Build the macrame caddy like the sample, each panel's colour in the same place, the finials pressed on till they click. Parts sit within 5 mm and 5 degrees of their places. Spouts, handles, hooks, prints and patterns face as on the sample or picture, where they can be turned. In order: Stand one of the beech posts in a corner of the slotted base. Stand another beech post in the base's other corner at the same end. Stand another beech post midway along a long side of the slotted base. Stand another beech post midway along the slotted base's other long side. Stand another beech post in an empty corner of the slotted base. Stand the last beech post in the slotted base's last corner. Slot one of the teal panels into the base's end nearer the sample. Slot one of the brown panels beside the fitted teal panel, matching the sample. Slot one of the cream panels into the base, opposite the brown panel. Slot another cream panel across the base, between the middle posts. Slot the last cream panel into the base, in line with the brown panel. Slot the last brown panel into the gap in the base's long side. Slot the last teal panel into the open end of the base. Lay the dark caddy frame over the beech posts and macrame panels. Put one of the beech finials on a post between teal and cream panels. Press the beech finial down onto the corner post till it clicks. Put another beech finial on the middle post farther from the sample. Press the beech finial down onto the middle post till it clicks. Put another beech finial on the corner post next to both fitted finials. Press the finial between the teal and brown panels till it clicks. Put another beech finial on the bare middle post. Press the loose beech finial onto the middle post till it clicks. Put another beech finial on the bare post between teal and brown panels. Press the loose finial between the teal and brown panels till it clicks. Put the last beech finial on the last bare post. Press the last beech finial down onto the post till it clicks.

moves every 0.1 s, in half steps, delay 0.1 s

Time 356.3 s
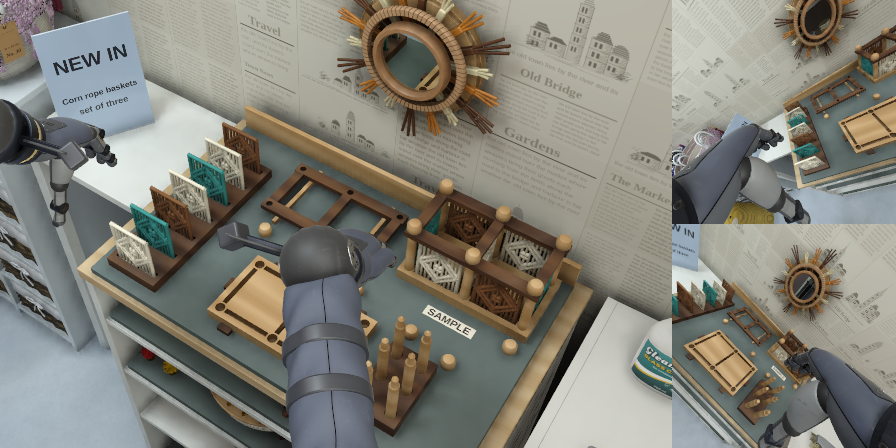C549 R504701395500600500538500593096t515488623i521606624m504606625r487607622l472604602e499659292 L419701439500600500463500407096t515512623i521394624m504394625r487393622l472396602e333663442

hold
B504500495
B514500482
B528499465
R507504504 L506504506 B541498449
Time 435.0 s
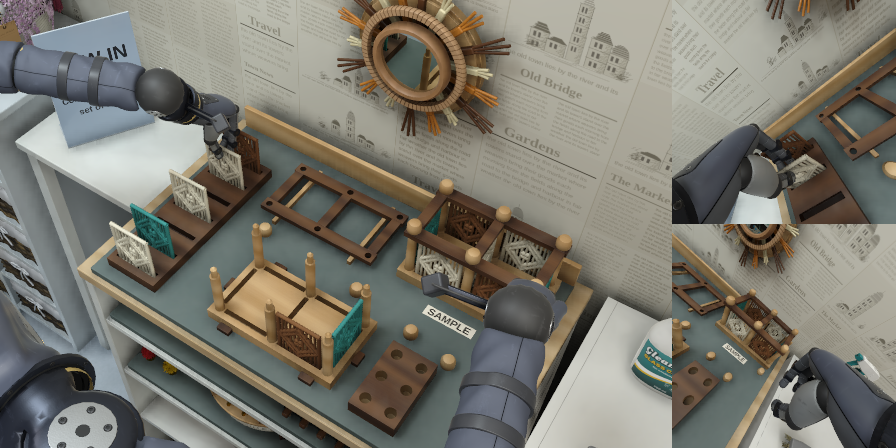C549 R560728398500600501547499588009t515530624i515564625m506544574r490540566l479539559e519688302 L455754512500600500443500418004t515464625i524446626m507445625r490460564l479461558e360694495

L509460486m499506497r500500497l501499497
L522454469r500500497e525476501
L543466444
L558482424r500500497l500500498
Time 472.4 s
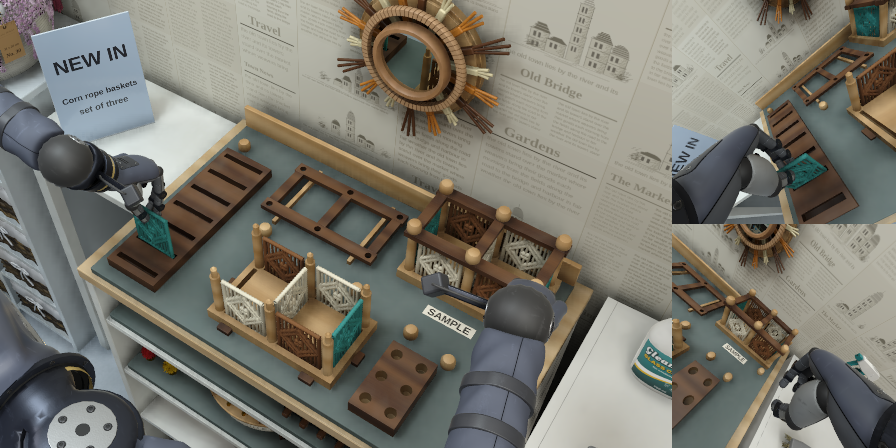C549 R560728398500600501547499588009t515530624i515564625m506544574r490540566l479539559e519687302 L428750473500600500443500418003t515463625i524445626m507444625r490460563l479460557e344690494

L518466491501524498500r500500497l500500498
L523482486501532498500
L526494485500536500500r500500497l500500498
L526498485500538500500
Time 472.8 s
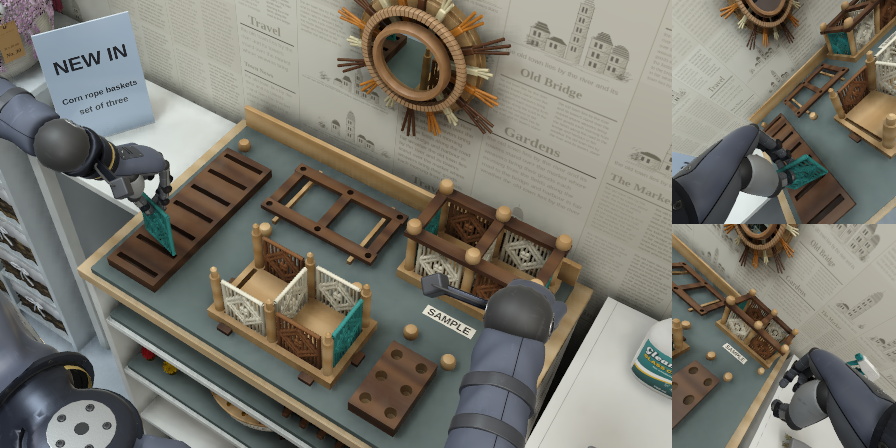C549 R560728398500600501547499588009t515530624i515564625m506544574r490540566l479539559e519687302 L432744471501600500428501430003t515463625i524445626m507444625r490460560l479460554e344686494

L526498485501538498500r500499497l500499498
L526498485501536498500
L528498486499536497500
L528498486499538497500r500499499l500499499
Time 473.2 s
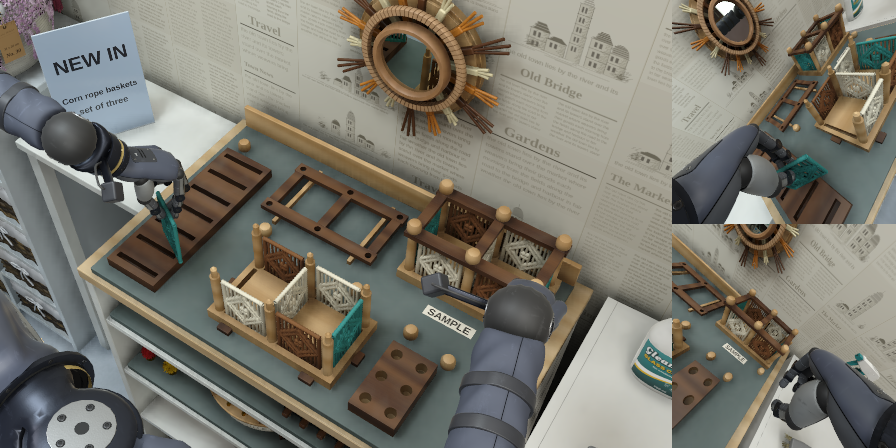C549 R560728398500600501547499588009t515530624i515564625m506544574r490540566l479539559e519687302 L437744467501600500412501452003t515463625i524445626m507444625r490459557l478459552e344686494

L526498485501538498500e510490503
L526498485501538498500e511488504
Re501498498 L526498485500536500500r499499499e516490503
L526498485500536500500e520492502
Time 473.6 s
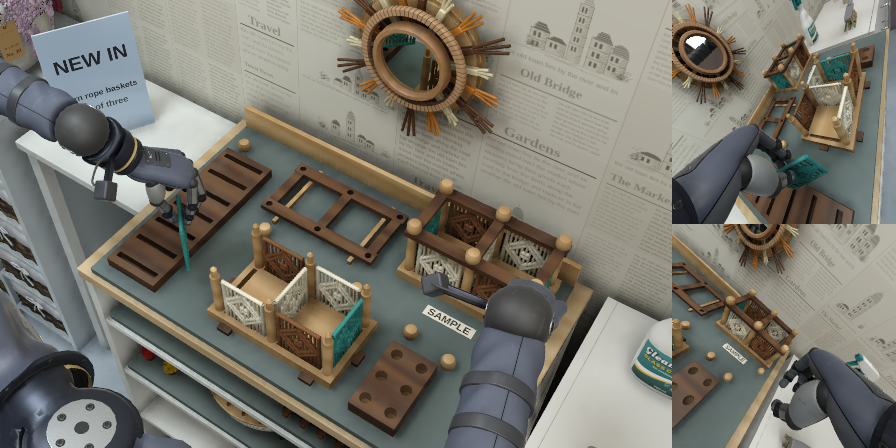C549 R560728398501600501547499588009t515530624i515564625m506544574r490540566l479539559e519686302 L443744464502600500402502479003t515463625i524445626m507444625r490458556l478458551e346684494

L526498485501538498500e523492501
L526498485499538497500
L526500485498536499500
L526500485500536500500
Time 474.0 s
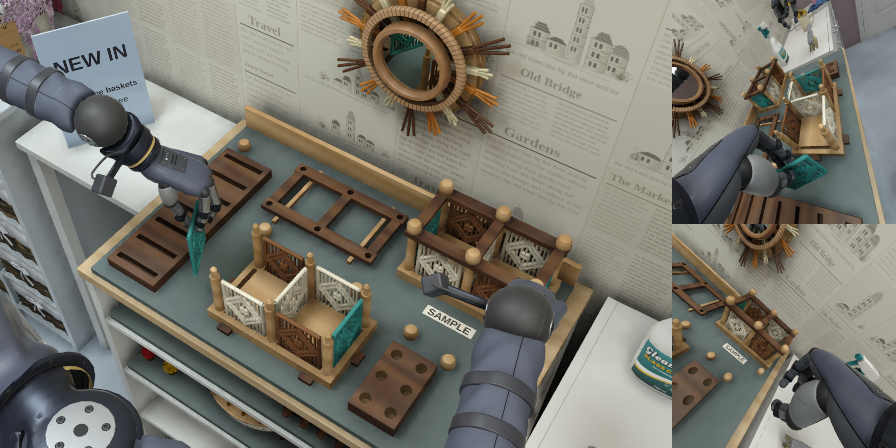C549 R560728398501600501547499588009t515530624i515564625m506544574r490540566l479539559e519686302 L449744461502600499400502506003t515463625i524445626m507444625r490458556l478458551e350682495

L526498485501538498500
L528498486501538498500
L528498486501538498500
L526500485501536498500
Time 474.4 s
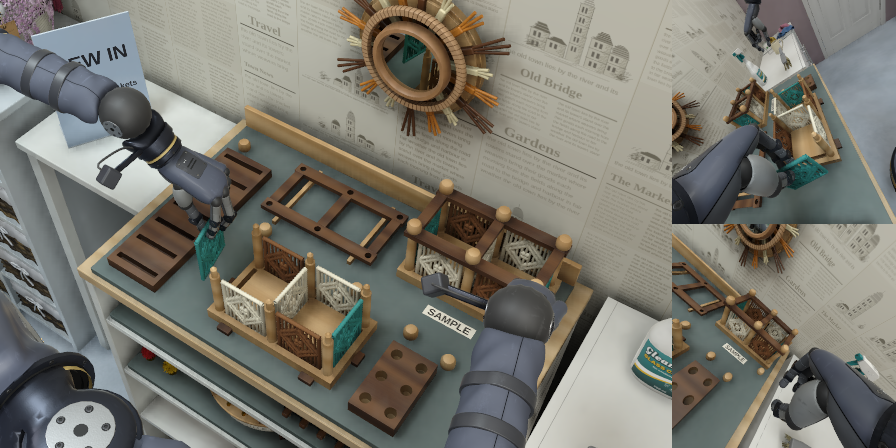C549 R560728398501600501547499588009t515530624i515564625m506544574r490540566l479539559e519686302 L455743458503600499406503533003t515463625i524445626m507444625r490458556l478458551e357681496

L523506486501534498500
L521512488501530498500e534510498
L515520492501520498500
L506524495500510500500
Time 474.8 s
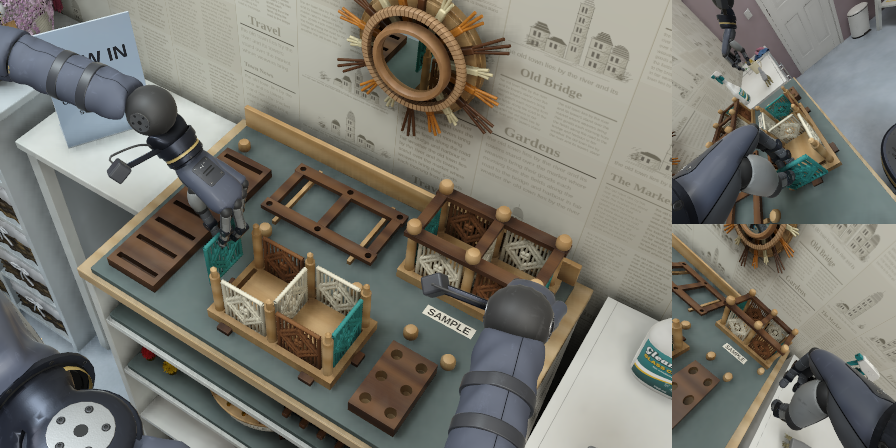C549 R560728398500600501547499588009t515530624i515564625m506544574r490540566l479539559e519686302 L460745455503600498416504554003t515463625i524445626m507444625r490458556l478458551e364683496

L501516498
hold
hold
hold
hold
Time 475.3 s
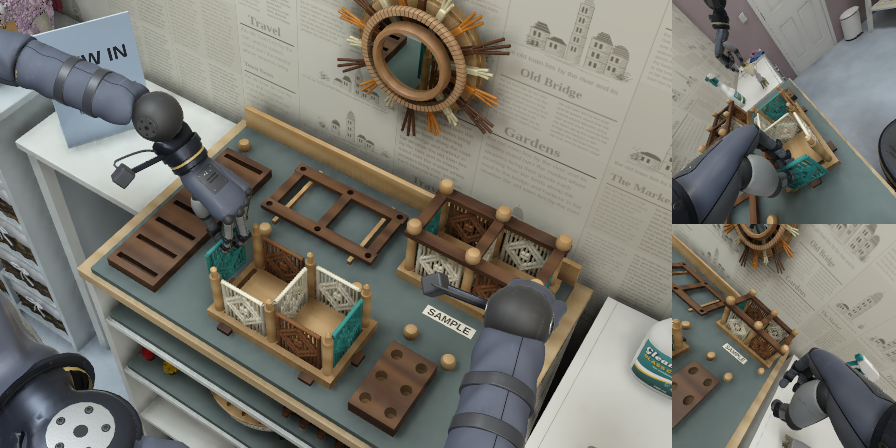C549 R560728398501600501547499588009t515530624i515564625m506544574r490540566l479539559e519687302 L460748455503600498417504556003t515463625i524445626m507444625r490458556l478458551e366685496

L503500499500494500500
L508500496499490502500
L513500492499492502500
L516502488
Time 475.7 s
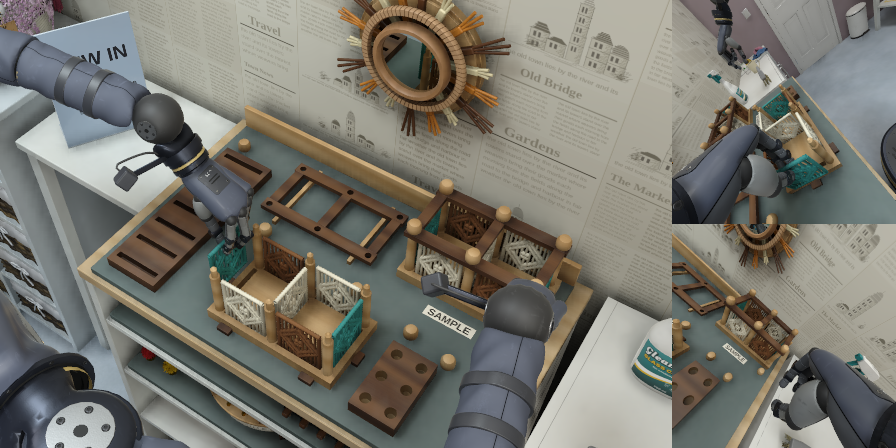C549 R560728398501600501547499588009t515530624i515564625m506544574r490540566l479539559e519687302 L461748454502600498415503552003t515463625i524445626m507444625r490458556l478458551e367685496

L517502486
L514502488
L508504494
L503506499
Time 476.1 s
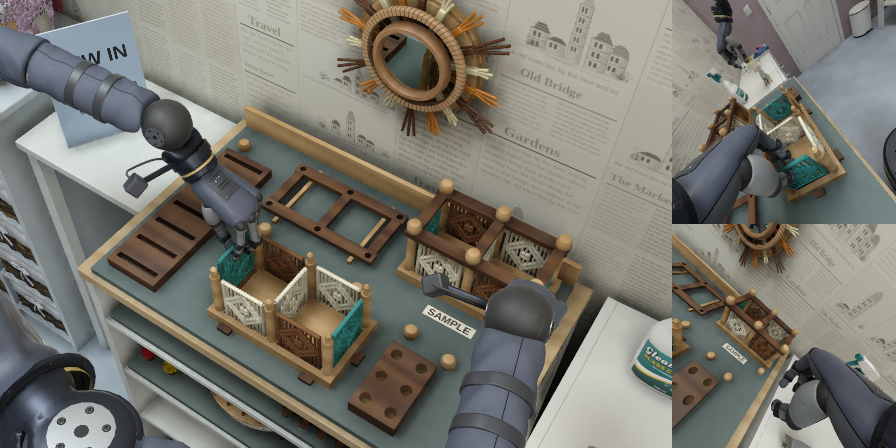C549 R560728398500600501547499588009t515530624i515564625m506544574r490540566l479539559e519687302 L465749452502600498414503552003t515463625i524445626m507444625r490458556l478458551e371685495

L500508500
L500510500
L500512500
L500514500
